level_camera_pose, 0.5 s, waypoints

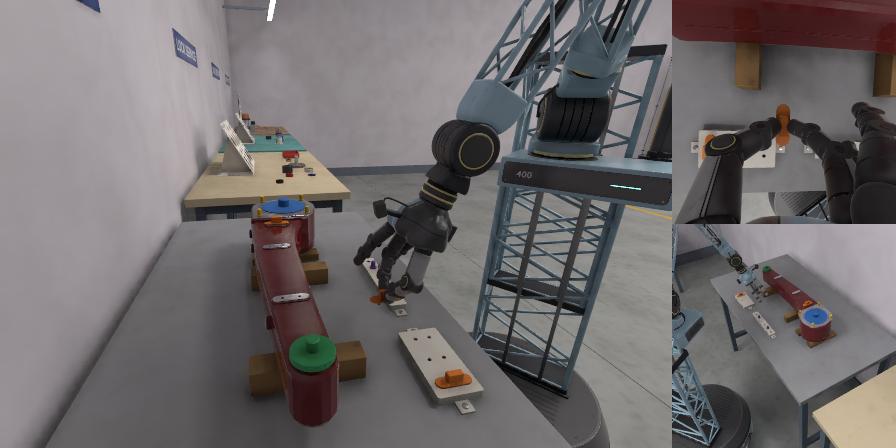R 101 324 548, -38 93 -1, -21 -8 97, 5, tips 0 -15 175, 30 97 176, 0 13 177, -30 97 176. Camera 441, 0 34 94, 100 -1 0
R525581387462593499479492597005t500500500i500500500m500500500r500500500

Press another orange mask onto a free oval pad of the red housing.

R502569406462592499479492597000t500521490i500498501m500467481r500499501
